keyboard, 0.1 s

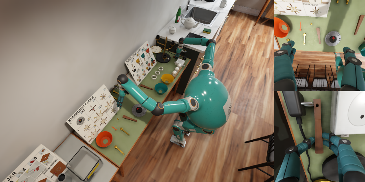R 496 1279 1489, -1 100 0, -54 -1 -84, 19, tips 0 -20 146, 12 15 148, -12 17 148. L -93 1006 680, 0 100 0, 54 0 84, 126, tips 0 75 145, 12 -74 147, -12 -74 147. Base. Camera 1298, 0 80 60, 100 0 0

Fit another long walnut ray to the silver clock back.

R> x17 thumb 0 4 -1 index 0 -3 0 middle 0 -3 -1
